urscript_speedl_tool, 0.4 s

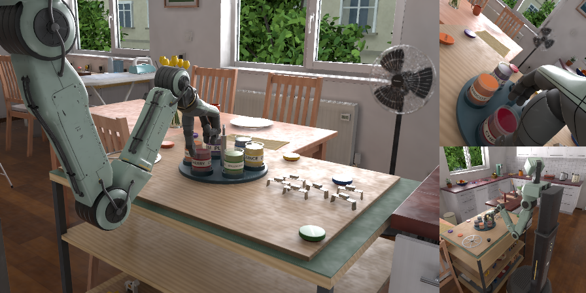R -50 345 1236, 9 98 15, 51 -18 84, 71, tips 20 11 149, 31 101 150, 8 101 150, -13 49 79. Base. Camera 457, 0 27 96, 100 -1 0

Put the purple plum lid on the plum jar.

speedl(in_tool([0.000, 0.027, -0.158, 0.00, 0.00, 0.00]), a=5)
rq_move(97)
set_thumb([0.000, 0.000, 0.000])
set_index([0.000, 0.000, 0.000])
set_middle([0.000, 0.000, 0.000])
set_ring([0.000, -0.003, 0.001])
set_base([0.000, 0.000, 0.000])
